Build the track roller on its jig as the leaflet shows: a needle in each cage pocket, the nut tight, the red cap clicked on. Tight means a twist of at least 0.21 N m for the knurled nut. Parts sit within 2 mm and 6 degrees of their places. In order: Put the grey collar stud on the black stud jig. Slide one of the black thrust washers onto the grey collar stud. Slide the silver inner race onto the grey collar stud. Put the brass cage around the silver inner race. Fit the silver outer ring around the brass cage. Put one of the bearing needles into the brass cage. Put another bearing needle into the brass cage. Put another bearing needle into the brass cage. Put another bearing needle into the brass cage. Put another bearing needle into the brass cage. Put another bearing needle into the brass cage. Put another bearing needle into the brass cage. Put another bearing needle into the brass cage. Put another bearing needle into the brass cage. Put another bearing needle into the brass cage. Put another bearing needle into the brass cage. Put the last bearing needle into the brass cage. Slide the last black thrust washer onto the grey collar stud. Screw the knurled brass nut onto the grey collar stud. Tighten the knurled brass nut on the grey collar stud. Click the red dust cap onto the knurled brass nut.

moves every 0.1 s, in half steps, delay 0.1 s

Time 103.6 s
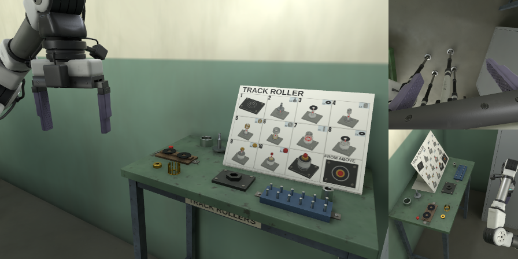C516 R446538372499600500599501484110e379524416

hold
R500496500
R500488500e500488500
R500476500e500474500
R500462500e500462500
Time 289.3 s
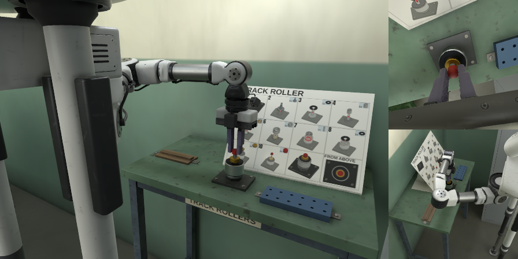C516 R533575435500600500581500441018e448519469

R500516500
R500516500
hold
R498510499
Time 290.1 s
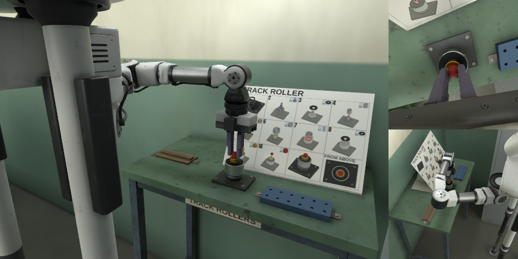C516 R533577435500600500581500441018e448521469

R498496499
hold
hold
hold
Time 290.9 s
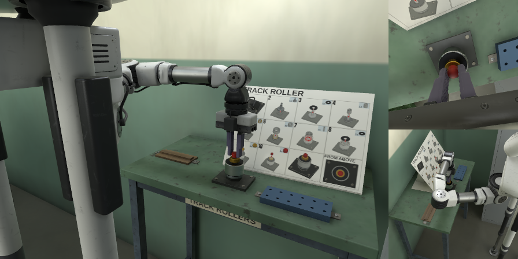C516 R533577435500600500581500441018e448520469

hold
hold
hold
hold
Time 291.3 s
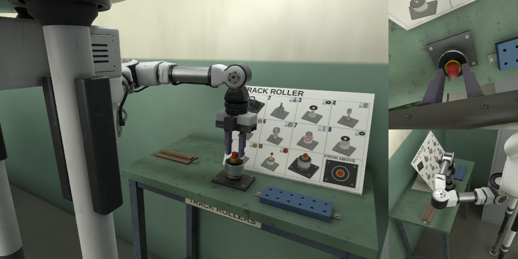C516 R533577435500600500581500441031e448520469

R498470499500500500540
R497438497500500500540
R490416484500500500540
R482414472500500500540
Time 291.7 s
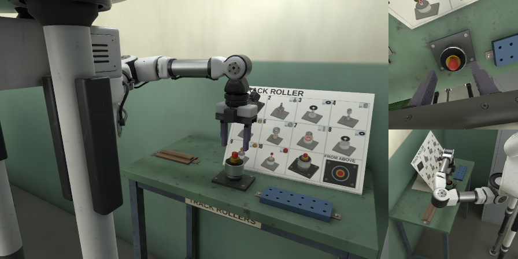C516 R532569435500600500581500441067e447517468

R480426465500500500539
R480444468
R488470480
hold
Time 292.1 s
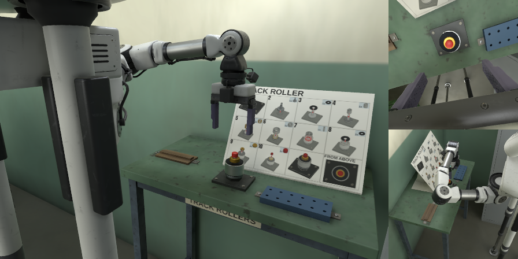C516 R528555428500600500581500441104e446510466

hold
R500502500
hold
hold
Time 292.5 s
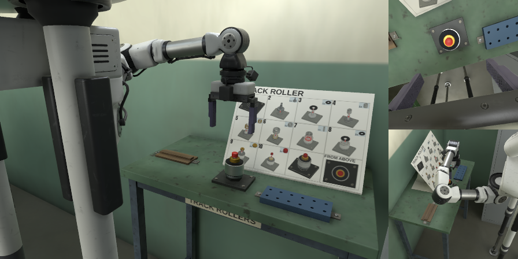C516 R528555428500600500581500441110e446509466

hold
hold
hold
hold
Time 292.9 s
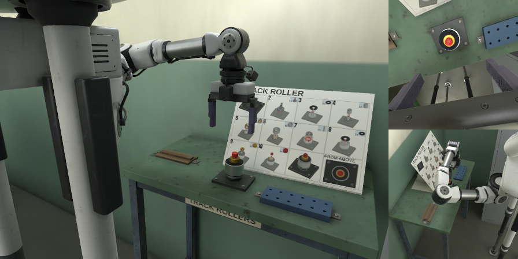C516 R528555428500600500581500441110e446509466

hold
hold
hold
hold
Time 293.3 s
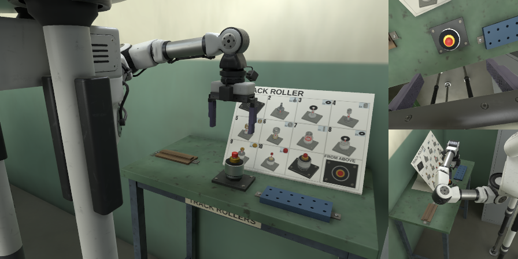C516 R528555428500600500581500441110e446509466

hold
hold
hold
hold
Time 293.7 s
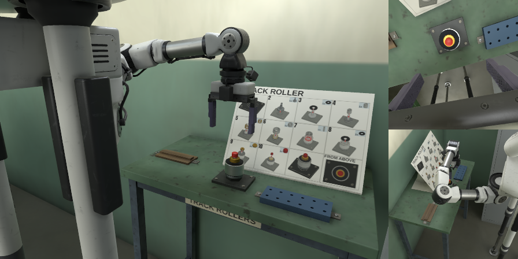C516 R528555428500600500581500441110e446509466

done
